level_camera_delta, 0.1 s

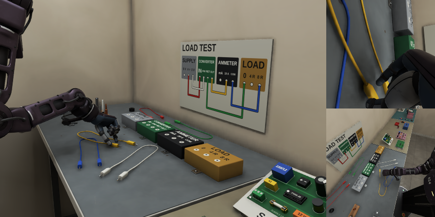R -176 317 907, 47 86 -21, 41 0 91, 13, tips 12 21 105, 13 57 106, 5 36 62, -8 34 56, -18 33 50. Base. Camera 337, 0 21 98, 100 0 0

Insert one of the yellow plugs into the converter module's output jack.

R500510501500500500499t500500499i499500499m500500500r500500500l500500500
